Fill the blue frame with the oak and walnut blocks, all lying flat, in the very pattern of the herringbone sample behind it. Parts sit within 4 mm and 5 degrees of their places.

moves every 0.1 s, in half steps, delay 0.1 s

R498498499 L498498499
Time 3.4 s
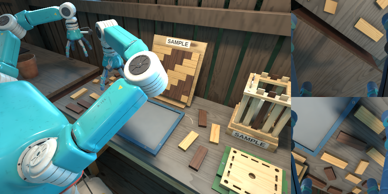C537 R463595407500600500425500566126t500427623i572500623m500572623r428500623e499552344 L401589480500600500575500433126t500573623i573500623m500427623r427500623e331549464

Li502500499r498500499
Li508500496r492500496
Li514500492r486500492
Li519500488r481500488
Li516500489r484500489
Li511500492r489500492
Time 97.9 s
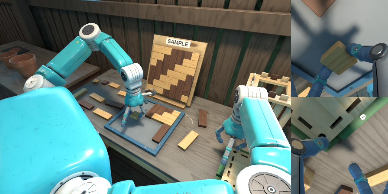C537 R572629347500600501417500555042t500472624i596500608m500528623r406500611e547576277 L486631388500600500584500446032t500522623i589500614m500476623r411500614e439557440

L541500406
L538504409
L533508423e540508428
L525508442
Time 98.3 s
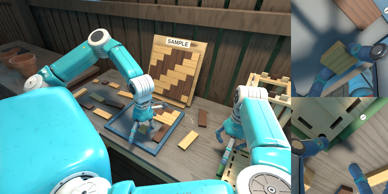C537 R572629347500600501417500555042t500472624i596500608m500528623r406500611e547576277 L495632367500600500583500445032t500522623i589500614m500476623r411500614e453559423

L514504463
hold
L500498497
hold
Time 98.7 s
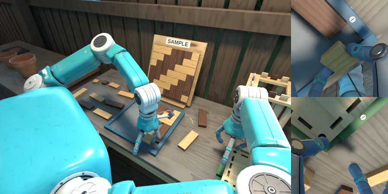C537 R572629347500600501417500555042t500472624i596500608m500528623r406500611e547576277 L499633358500600500583500445032t500522623i589500614m500476623r411500614e457561414

hold
L502514501
L503528500
L503522500
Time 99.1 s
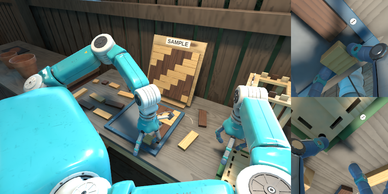C537 R572629347500600501417500555042t500472624i596500608m500528623r406500611e547576277 L500637358500600499583500445032t500522623i589500614m500476623r411500614e458562414

L502510504
L500508503
L500510500
L498508499506502495500
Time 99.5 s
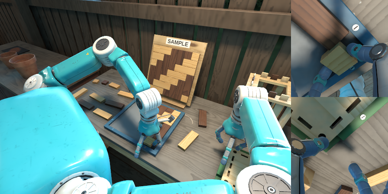C537 R572629347500600501417500555042t500472624i596500608m500528623r406500611e547576277 L500639359500600499583500445032t500522623i589500614m500476623r411500614e458564414

L498504499511500491500t500498499m500504499
L498500499509500494500t500499500m500501500
Lt500501500m500499500
R498498499 Lt500502500m500498500
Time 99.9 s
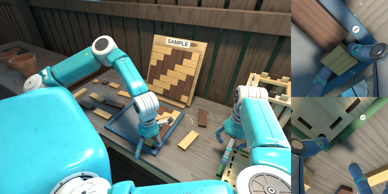C537 R572629347500600501417500555042t500472624i596500608m500528623r406500611e547576277 L500641359504600505583500444033t500523623i589500614m500476623r411500614e458562412

Lt500503500m500497500
Lt500504500m500496500
Lt500504500i502500498m500497500r498500498
Li505500496r495500497
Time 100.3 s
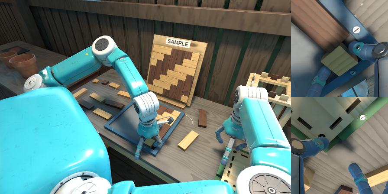C537 R572629346500600501417500555042t500472624i596500608m500528623r406500611e547576277 L500641359504600505583500444039t500526623i589500614m500473623r411500614e458562412

Li506500496r494500496
Lr495500496
Li503500497
L497494500497500493500r499500499
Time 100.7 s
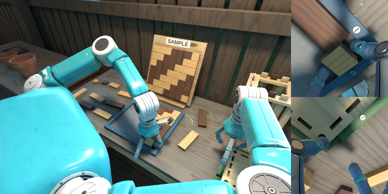C537 R572629346500600501417500555042t500472624i596500608m500528623r406500611e547576277 L500641359504600505583500444043t500528623i595500610m500472623r405500610e458562412

L497492500492500487500
L500490497491500486500r498500498
L505492494491500489500i501500500r497500497
L513494489r497500497
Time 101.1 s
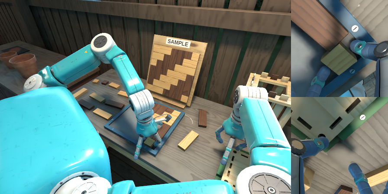C537 R572629347500600501417500555042t500472624i596500608m500528623r406500611e547576277 L500639358512599500583490445043t500528623i596500609m500472623r407500611e457561415

L519496487r498500498
L517498487
L511498491
Lr498500498
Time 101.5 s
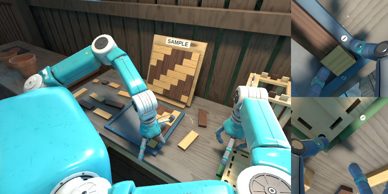C537 R572629346500600501417500555042t500472624i596500608m500528623r406500611e547576277 L504639356513599499583488445043t500528623i596500609m500472623r408500612e458562413

Lr498500498
Lr498500498
Lr498500498
L498494499m500501499
L496484502502500504500
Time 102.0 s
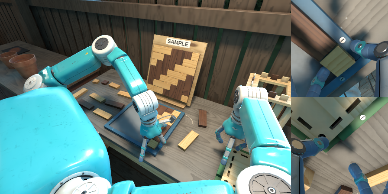C537 R572629347500600501417500555042t500472624i596500608m500528623r406500611e547576277 L504639356513599498583488445043t500528623i596500609m500471624r410500614e458562413

L493472507501502508500m500502499r496500497
L486466522500516507500m500501500
L480468542501530506500m500500501
L472474566500538503500r497500497
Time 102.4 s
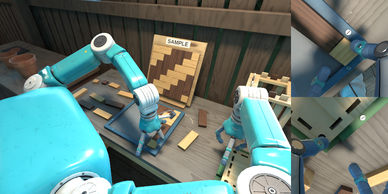C537 R572629346500600501417500555042t500472624i596500608m500528623r406500611e547576277 L502634360509600498578492438042t500528623i596500609m500472623r408500612e456561415

L465482583500538503500r497500497
L462490591500538503500r497500497
L462496591500538503500r498500498
L461498592502538504500e445508573
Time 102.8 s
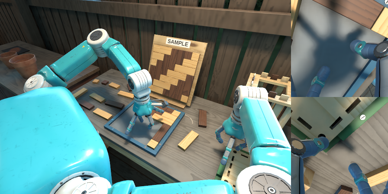C537 R572629347500600501417500555042t500472624i596500608m500528623r406500611e547576277 L495631378506600496557493418042t500528623i596500609m500472624r407500612e448561432

L461498592503538502500e439504567
L462496591502540501500r498500498e437510563
L462498591502538501500r498500498e435514559
L461498592503538502500e431514554
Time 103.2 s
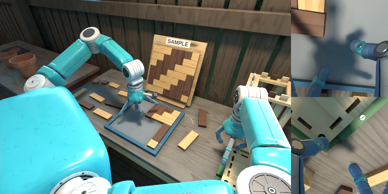C537 R572629346500600501417500555042t500472624i596500608m500528623r406500611e547576277 L487631399504600496531495405042t500528623i596500609m500472624r409500613e434563448

L462496591503538502500e432514547
L462496591502538504500e430514543
L461496592502540501500r496500497e431512534
L462498591502540501500
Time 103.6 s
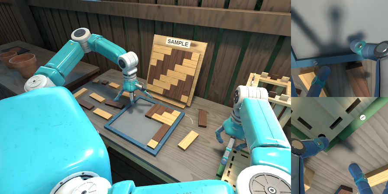C537 R572628347500600501417500555042t500472624i596500608m500528623r406500611e547576277 L478631420502600497503497400042t500528623i596500609m500472624r410500614e419566459

L462500591502538501500
L464506587502538501500r497500497
L467514580504538501500r497500497
L474514563504540501500r497500497
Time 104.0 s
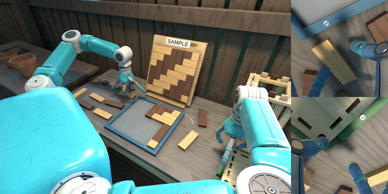C537 R572629347500600501417500555042t500472624i596500608m500528623r406500611e547576277 L469633442500600498470499405042t500528623i596500609m500472624r407500612e401570466

L482510542502536501500r498500498
L489504522502522501500
hold
Lr498500498
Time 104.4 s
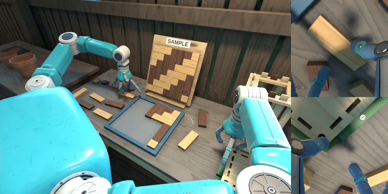C537 R572629347500600501417500555042t500472624i596500608m500528623r406500611e547576277 L467635448500600499454499411042t500528623i596500609m500472624r408500612e397572467

Lr498500498
L500502497r498500498
L500520497501498498500e502504501
L501536496t500499499m500502499r494500495e503508502
L500534497t500496499i499500501m500506498r495500496
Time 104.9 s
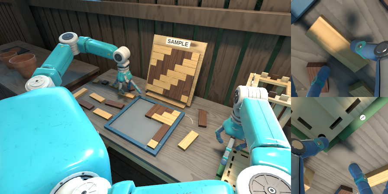C537 R572629346500600501417500555042t500472624i596500608m500528623r406500611e547576277 L467637447500600500454500411042t500528623i596500609m500472624r410500614e398572467

L500524497t500498500i500500499m500502500r494500495
L498512499t500498500i499500500m500504499r498500498
Lt500501501i501500499m500499501r498500498
Li499500500
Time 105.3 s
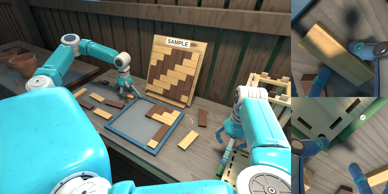C537 R572629347500600501417500555042t500472624i596500608m500528623r406500611e547576277 L467643447500600500455500411036t500525623i594500610m500475623r405500609e399575467

Lt500497500i503500498m500503500
Lt500495500m500505500
Lt500494500
Lt500499500m500501500
Lt500497498i501500499m500504498r502500502
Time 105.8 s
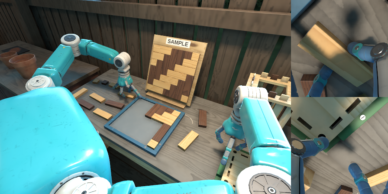C537 R572629346500600501417500555042t500472624i596500608m500528623r406500611e547576277 L467643447500600500455500411032t500523624i594500610m500477624r404500608e399575467

L498498499i499500501m500505498r505500504
L498494499t500495498m500507498
L498478499i498500501m500506498
L501462496r504500503
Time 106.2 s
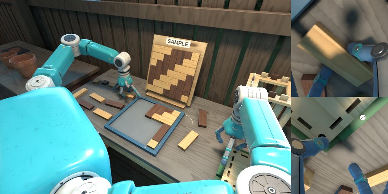C537 R572629347500600501417500555042t500472624i596500608m500528623r406500611e547576277 L467642447500600500455500411032t500523623i593500611m500478623r408500612e399574467

L508454481t500496499i499500501
L518452461500502500500i497500503
L532460435500504500500
L543474413500506500500i499500501r501500501e570482479
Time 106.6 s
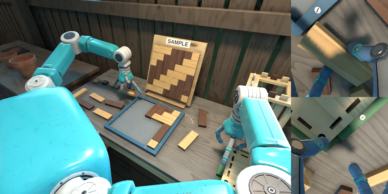C537 R572629347500600501417500555042t500472624i596500608m500528623r406500611e547576277 L470633441500600500454500411032t500523623i591500613m500478623r411500614e401571466

L550486403500506500500e581484472
L550494403500504500500e586490466
L550496400500504500500
L550498400500504500500
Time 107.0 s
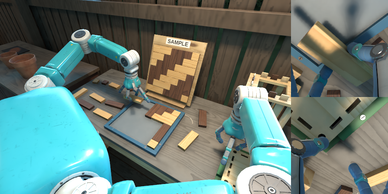C537 R572629347500600501417500555042t500472624i596500608m500528623r406500611e547576277 L481631420500600500450500413032t500523623i591500613m500478623r412500615e418568460

L551496401498504499500
L550498403498504499500
L548502406501506498500
L544508411e567500435
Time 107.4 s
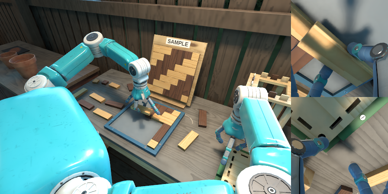C537 R572629347500600501417500555042t500472624i596500608m500528623r406500611e547576277 L493631399500600500448499415032t500523623i591500613m500478623r412500615e437568448

L534510429498504499500
L522506452498504499500
L512502477
L503498492
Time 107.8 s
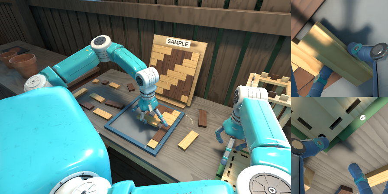C537 R572629347500600501417500555042t500472624i596500608m500528623r406500611e547576277 L500633385500600499445500416032t500523623i591500613m500478623r412500615e449569436

hold
hold
hold
hold
L501516498500502500500
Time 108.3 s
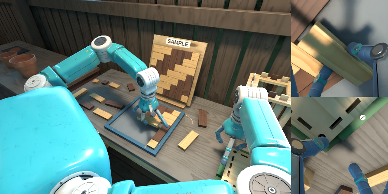C537 R572629347500600501417500555042t500472624i596500608m500528623r406500611e547576277 L500633385500600499445500416032t500523623i591500613m500478623r412500615e449569436

L502532497500504500500
L504528495
L505516496501502498500
R498496499 L501510498497500493500
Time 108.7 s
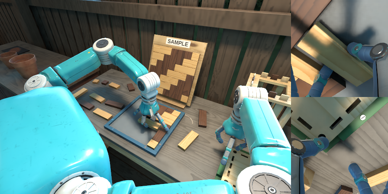C537 R572629347500600501417500555042t500472624i596500608m500528623r406500611e547576277 L501639384500600499444499417032t500523623i591500613m500478623r412500615e450572435

L498506499494500488500t500497499m500504499
L498502499494500491500t500499500m500501500
Lt500501500m500499500
Lt500502500m500498500
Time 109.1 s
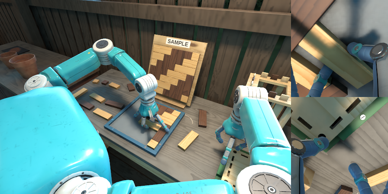C537 R572629347500600501417500555042t500472624i596500608m500528623r406500611e547576277 L501641384506600496443500418032t500523623i591500613m500477623r412500615e449573438

Lt500504500m500497500
Lt500505500m500496500
Lt500503500i501500499m500496500r498500499
Li503500497r495500496
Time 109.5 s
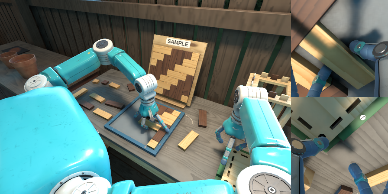C537 R572629347500600501417500555042t500472624i596500608m500528623r406500611e547576277 L501641384506600496443500418040t500528624i591500613m500474624r412500615e449573438

Li504500497r495500496
Li503500497
L498496499501500498500m500498500
L497490500510500493500i503500497
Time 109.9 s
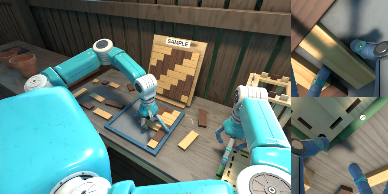C537 R572629347500600501417500555042t500472624i596500608m500528623r406500611e547576277 L501641384506600496443500418042t500528624i591500613m500473623r407500611e449573438

L496486499519500487500r499500499
L497486498523500485500i504500497m500500499
L502490504521500485500m500501500r498500498
L510494517511500491500r498500498
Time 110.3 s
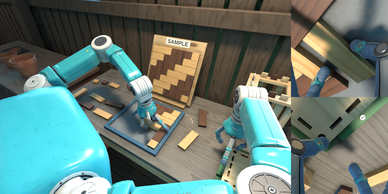C537 R572629346500600501417500555042t500472624i596500608m500528623r406500611e547576277 L501639384516598510444517419043t500528624i592500613m500471623r406500611e449569435

L516494526504500498500i503500497
L514496522i503500497
L509498511
hold
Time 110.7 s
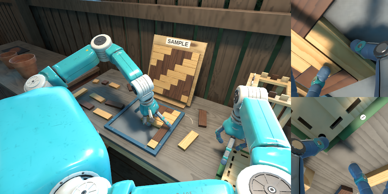C537 R572629347500600501417500555042t500472624i596500608m500528623r406500611e547576277 L504638389518598513445521419043t500528624i593500611m500472623r404500609e449568435

Li502500498
Lt500499499
hold
R495496496 L498494499
R476498482 L497484498495500506500i502500498
R458498470 L496472495489500515500
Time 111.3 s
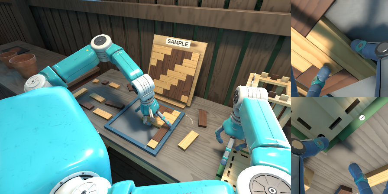C537 R570629345500600501417500555042t500472624i596500608m500528623r406500611e547576275 L504637389516598512444519419043t500528623i592500612m500472623r404500609e449568435

R468496477 L500466497484502523500
R487496491 L502464504481502526500i502500498
L504476505486500517500i502500498
hold
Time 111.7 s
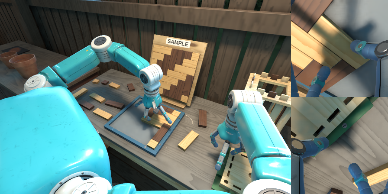C537 R566629342500600501417500555042t500472624i596500608m500528623r406500611e547575271 L504631389501600501442501418042t500528623i591500613m500472623r404500609e449569436

Li503500497
hold
hold
Lr499500500
L498498499
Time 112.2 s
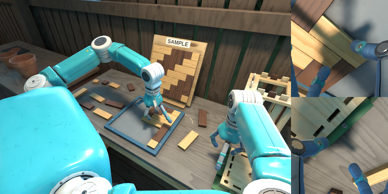C537 R566629342500600501417500555042t500472624i596500608m500528623r406500611e547575271 L504631389500600500442500418042t500528623i590500614m500472623r404500609e449569436

L498500499
hold
hold
hold
B499500504
